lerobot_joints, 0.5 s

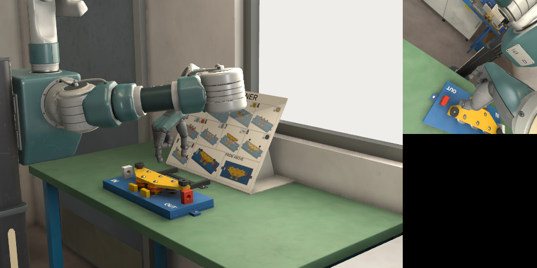R joints 102 49 -99 117 129 -100 -111, 338 -142 168, 3 0 -100, -100 0 -3, 43, tips 15 7 124, 15 86 125, 6 44 74, -10 40 66, -21 39 59. Torso joints 662. Base. Camera -572 -1427 602, 60 76 -23, 78 -62 -2
{"j1.pos": 101.7, "j2.pos": 49.3, "j3.pos": -99.4, "j4.pos": 117.3, "j5.pos": 129.2, "j6.pos": -100.0, "j7.pos": -111.1, "grip.pos": 44, "thumb_x.pos": 15.1, "thumb_y.pos": 7.2, "thumb_z.pos": 124.3, "index_x.pos": 15.0, "index_y.pos": 86.0, "index_z.pos": 125.0, "middle_x.pos": 6.0, "middle_y.pos": 43.7, "middle_z.pos": 74.0, "ring_x.pos": -9.8, "ring_y.pos": 40.3, "ring_z.pos": 65.9, "little_x.pos": -21.5, "little_y.pos": 39.3, "little_z.pos": 59.3, "t1.pos": 662.0, "forward.pos": 0.0, "left.pos": 0.0, "turn_left.pos": 0.0}

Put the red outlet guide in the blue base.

{"done": true}
